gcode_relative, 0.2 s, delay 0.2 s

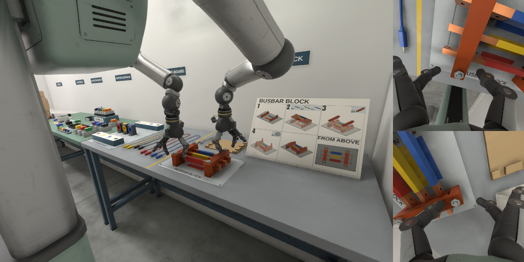R 529 -86 73, 3 0 -100, 96 -29 3, 61, tips 0 -36 140, 23 100 131, 0 43 145, -23 101 130. L 382 97 60, 0 5 -100, 21 -98 -4, 70, tips 0 45 144, 23 -103 129, 0 -43 145, -23 -103 129. Base. Camera -135 -450 387, 75 60 -29, 61 -79 -7

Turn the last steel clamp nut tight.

T1 G91 G1 X-0.8 Y-2.1 Z12.3 A0.0 B-0.3 C0.4 S86.0
T1 M100 (thumb) 0.0 -1.2 -0.4
T2 G91 G1 X-1.2 Y1.4 Z12.2 A0.0 B0.0 C0.0 S70.3
